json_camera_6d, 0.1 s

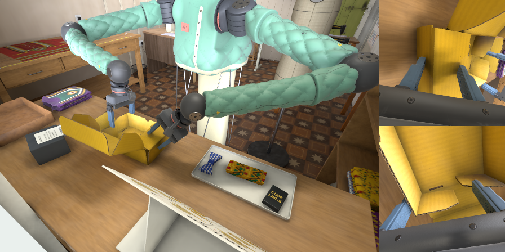R -290 -26 843, -9 89 45, -49 36 -80, 100. L -122 47 716, -66 51 55, -59 -81 5, 56. Base. Camera 1390, 0 -81 -59
{"right": {"position": [-0.290, -0.026, 0.843], "rotation": [0.869, 0.293, -0.399, -0.486, 0.355, -0.798], "gripper": 0.100}, "left": {"position": [-0.122, 0.047, 0.716], "rotation": [-0.468, 0.292, -0.834, -0.587, -0.808, 0.046], "gripper": 0.056}, "base": [0.000, 0.000, 0.000]}

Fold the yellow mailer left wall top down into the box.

{"right": {"position": [-0.290, -0.020, 0.850], "rotation": [0.869, 0.292, -0.400, -0.490, 0.391, -0.779], "gripper": 0.099}, "left": {"position": [-0.128, 0.049, 0.721], "rotation": [-0.464, 0.253, -0.849, -0.715, -0.673, 0.190], "gripper": 0.056}, "base": [0.000, 0.000, 0.000]}
